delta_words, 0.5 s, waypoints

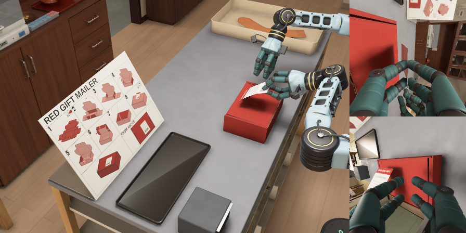R 319 783 1184, -37 78 -51, 41 63 66, 11, tips 19 -14 131, 19 14 131, -19 14 131, -19 -14 131. L 316 755 1058, -80 43 41, -38 -90 20, 0, tips 19 6 131, 19 -5 131, -19 -6 130, -19 5 131. Base. Camera 1764, -1 64 77, 100 1 0

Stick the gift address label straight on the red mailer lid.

R near 1 tipaway 0 open 1t500500500i500500500m500500500r500500500 L right 5 down 1 away 11 cw 1 open 1t500488494i500520489m500516490r500481489 B500500500
